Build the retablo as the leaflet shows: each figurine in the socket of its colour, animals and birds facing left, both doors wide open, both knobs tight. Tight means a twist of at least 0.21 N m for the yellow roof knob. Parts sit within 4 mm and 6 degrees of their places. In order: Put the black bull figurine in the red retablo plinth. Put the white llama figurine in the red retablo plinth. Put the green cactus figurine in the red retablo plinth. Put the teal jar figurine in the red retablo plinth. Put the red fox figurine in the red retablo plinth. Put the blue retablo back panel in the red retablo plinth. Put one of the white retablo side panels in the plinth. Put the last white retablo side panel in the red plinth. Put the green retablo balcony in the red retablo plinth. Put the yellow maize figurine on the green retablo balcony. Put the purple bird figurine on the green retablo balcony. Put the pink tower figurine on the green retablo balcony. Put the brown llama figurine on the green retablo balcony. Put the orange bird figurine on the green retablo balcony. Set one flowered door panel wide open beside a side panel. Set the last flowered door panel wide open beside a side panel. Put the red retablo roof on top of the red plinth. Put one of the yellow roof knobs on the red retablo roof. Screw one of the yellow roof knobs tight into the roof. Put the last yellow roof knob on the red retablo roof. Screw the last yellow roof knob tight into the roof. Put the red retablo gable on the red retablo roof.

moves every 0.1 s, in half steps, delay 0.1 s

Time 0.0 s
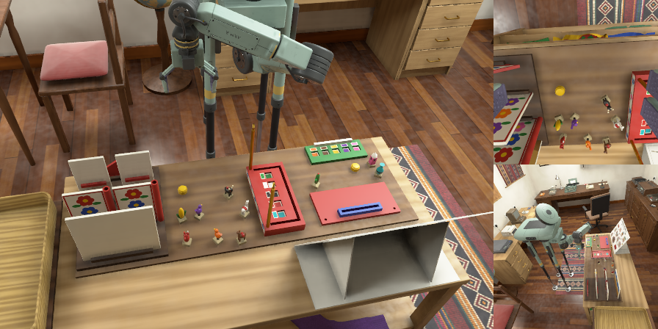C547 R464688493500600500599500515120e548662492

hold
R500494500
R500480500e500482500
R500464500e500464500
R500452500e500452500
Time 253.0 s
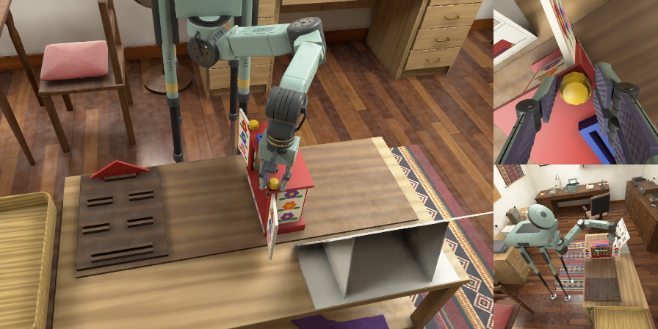C547 R523701421500600500402500520036e544652508

R500500500500376500500e502504499
R500500500500378500500
R500502500500378500500e502504499
R500500500500376500500e502502499
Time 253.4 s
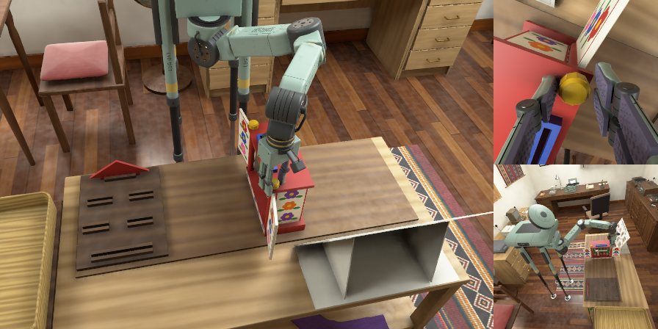C547 R523701421500600500431500428036e544652508

R500500500500378500500
R500500500500374500500e500502500
R500500500500376500500
R500500500500376500500e498496501
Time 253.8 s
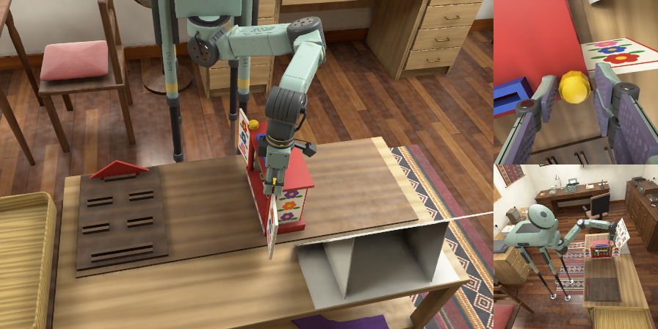C547 R523701421500600500501500400036e544652508

R500500500500384500464e502504499
R500500500500426500500
R500502500500470500500
R500500500
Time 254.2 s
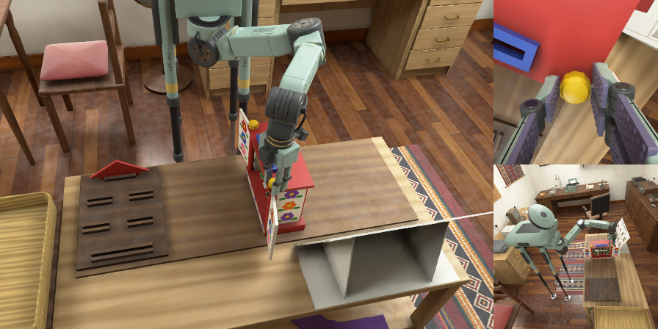C547 R523701421500600500562500422028e545653508

hold
hold
hold
hold
R500500500500546500500
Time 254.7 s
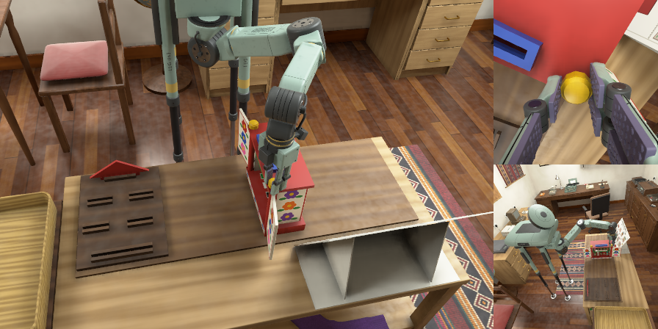C547 R523701421500600500563500422026e545652508

R500500500500590500500
R501500497500612500500
R501500497500610500500
R501500497500610500500
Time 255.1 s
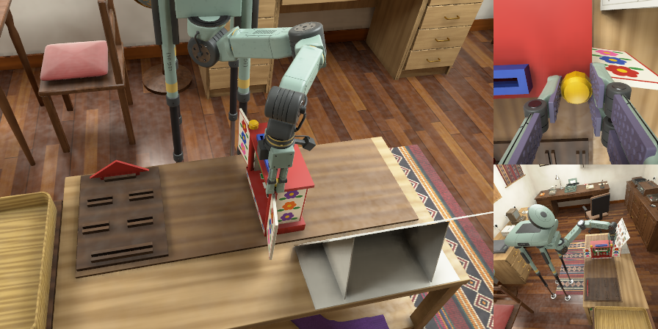C547 R523701421500600500507500400026e546655507

R499500498500610500500
R499500498500614500500
R499500498500614500500e505528490
R499500496500612500500
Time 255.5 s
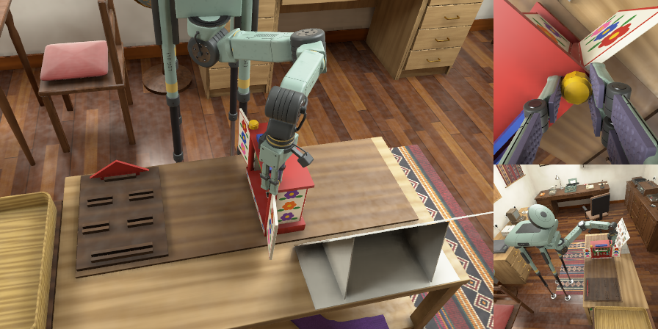C547 R523701421500600500433500426026e547659506

R499500496500606500500
R499500496500584500500
R497500497500556500500
R497500497500540500500
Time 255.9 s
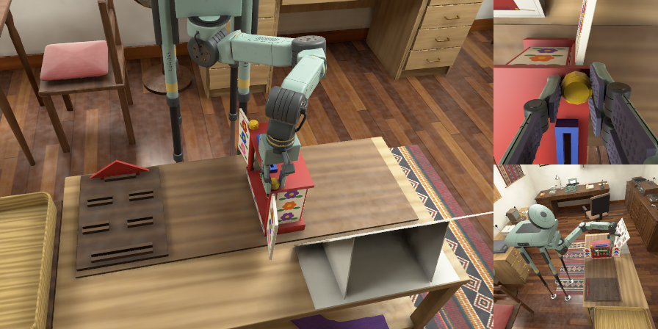C547 R523701421500600500402500482026e547663505

R497500499500538500500
R497500499500538500500e499492503
R497500499500542500500e497482505
R497500499500568500500
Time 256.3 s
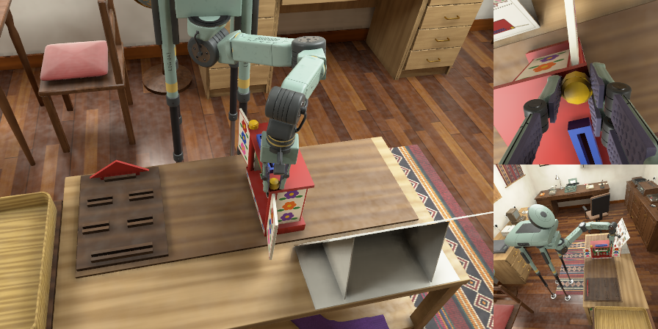C547 R523701421500600500400500509026e547663505

R497500499500590500500
R497500499500584500500
R497500499500566500500
R497500499500552500500
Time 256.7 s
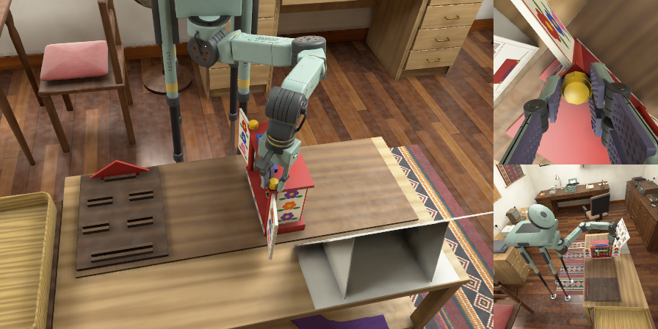C547 R523701421500600500423500564026e547663505

R497500499501548502500e497488503
R497500499501548502500e496480506
R497500499500550500500
R498500501500548500500
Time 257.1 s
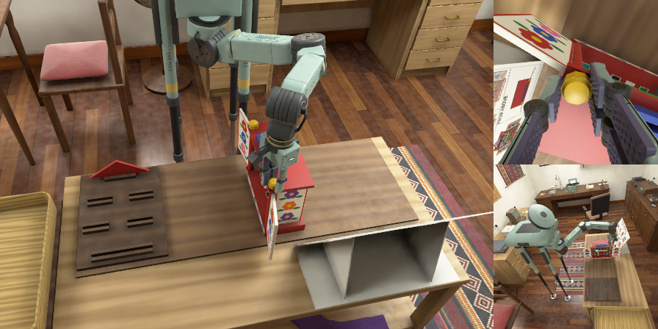C547 R523701421500600500446500584026e547661505

R498500501500546500500
R498500501500536500500
R498500501500524500500
R498500501500520500500
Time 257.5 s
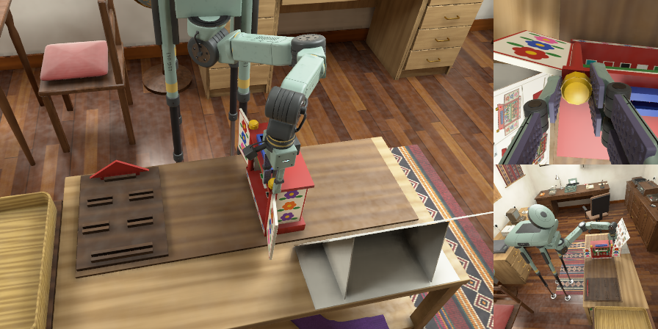C547 R523701421500600500473500596026e547662505

R498500501500518500500
R500500500500494500500
hold
hold
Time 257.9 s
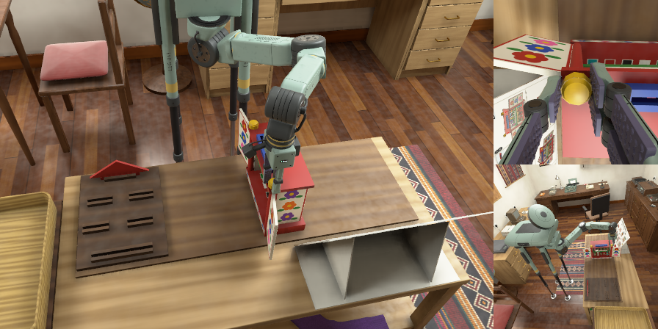C547 R523701421500600500474500597026e547663505

hold
hold
R500500500500532500500
R500500500500568500500
R500500500500586500500e500502500
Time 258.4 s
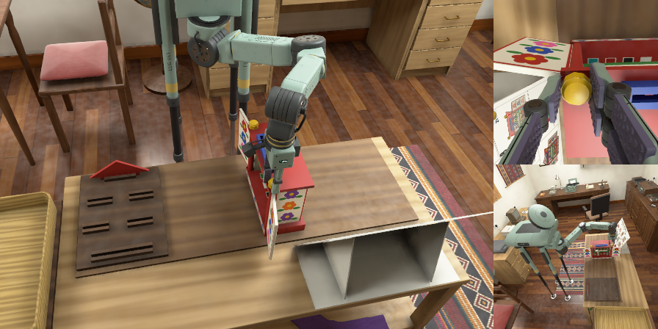C547 R523701421500600500488500599027e547663505

R502500499500582500500e497486503
R504500499500554500500
hold
R503500497499506498500
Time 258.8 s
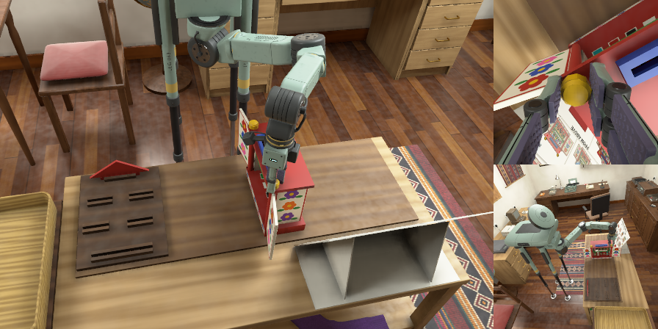C547 R522701421500600500533500594026e547662506

hold
R500500500500500500500
hold
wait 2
R502500499500498500516
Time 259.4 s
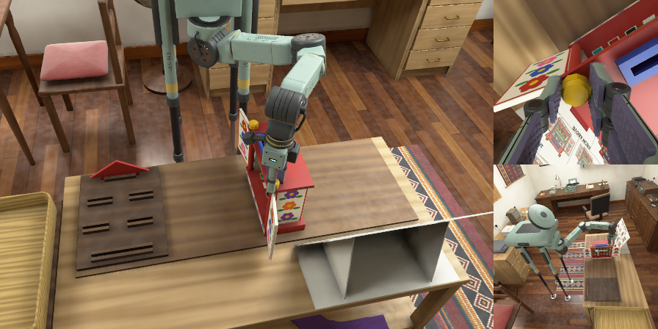C547 R522701421500600500534500594026e547662505

R502500499500500500500
R503500497
R501500497499502498500
R502498499
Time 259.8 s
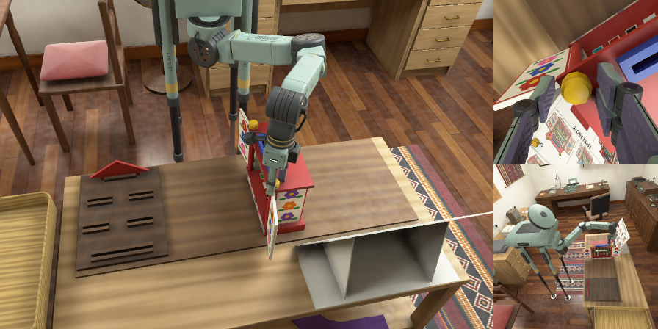C547 R523701421500600500534500594042e547662505

R500486500
R500472500
R494464502
R487464506500498500500
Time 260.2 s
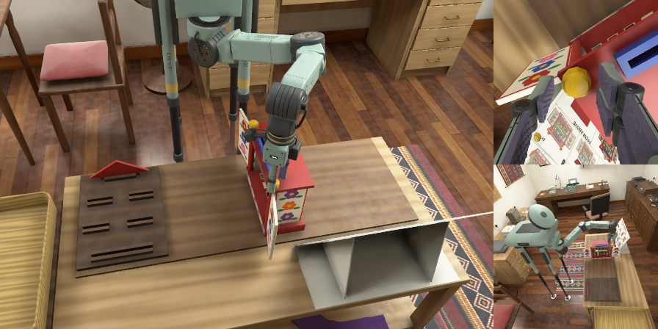C547 R523697421500600500534500594042e546659505

R463476515500494500500
R437490526500490500500
R411498536500488500500
R393500545500484500490
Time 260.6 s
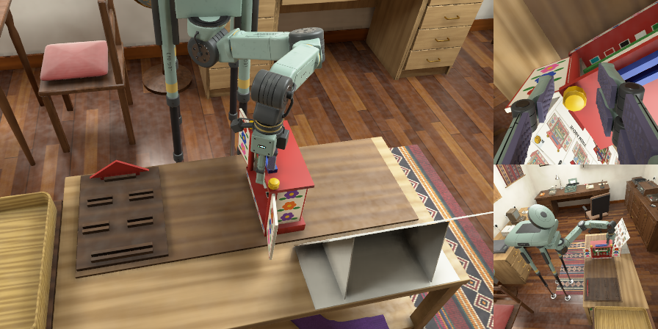C547 R513694425501600500530500596042e545657506

R385502547501484502500
R383502546501484502500
R381500549501484502500
R379500549501482502500
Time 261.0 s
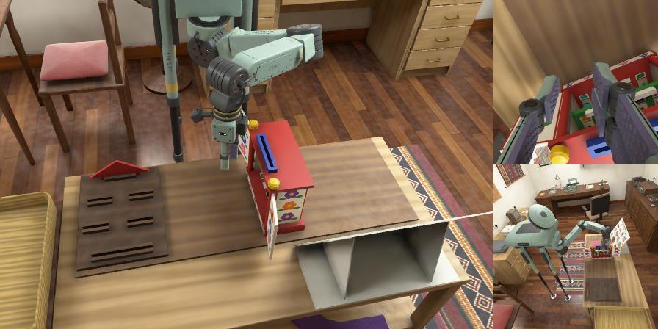C547 R490694434501600499518500598032e543654505

R381500549501482502500
R383500546501484502500e464492462
R383500548501484502500e459500453
R379502549501484502500e450502447
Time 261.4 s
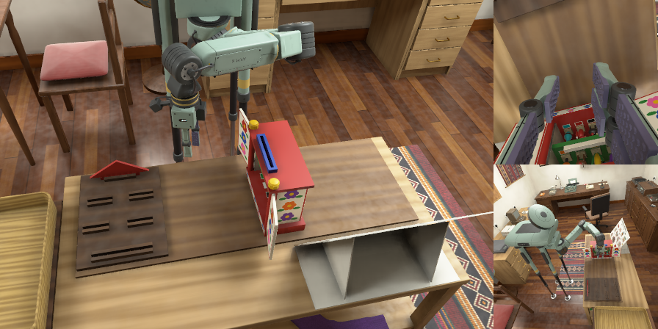C547 R465694445501600499506501600032e537649500

R379508549500482500500e442508441
R381518549501482502500e437506443
R386542545501484502500e435526438
R392566543501486502500e433534438
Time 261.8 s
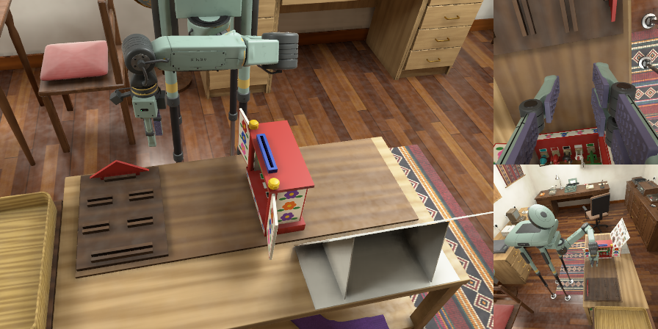C547 R440697455501600499493501600032e525650488

R394586542501486502500e428530444
R398594543501484502500
R410598539501486502500
R424600530501488502500
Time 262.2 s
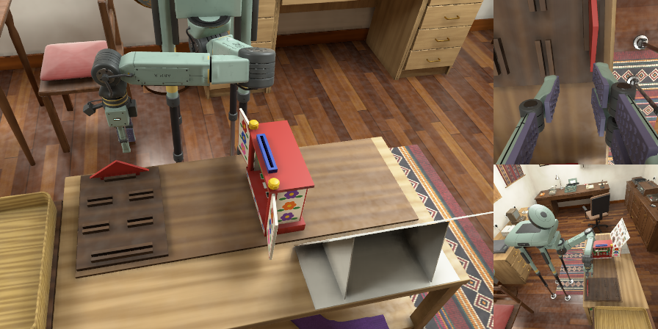C547 R419714464501600500483500599032e510655477

R449580519
R473558509
R492528503498498501500
hold
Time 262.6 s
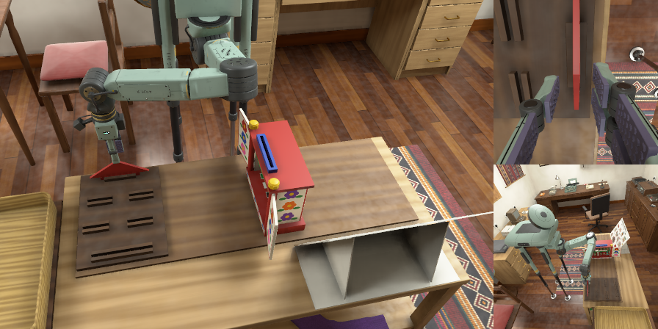C547 R410729467501600500479500598032e499661471

hold
R501500497
hold
hold
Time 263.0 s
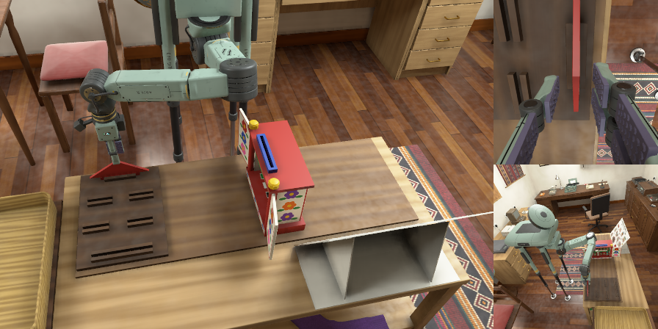C547 R410730468501600500478501598032e499661471

R497524499501502502500
R496550499
R497562499
R498558501
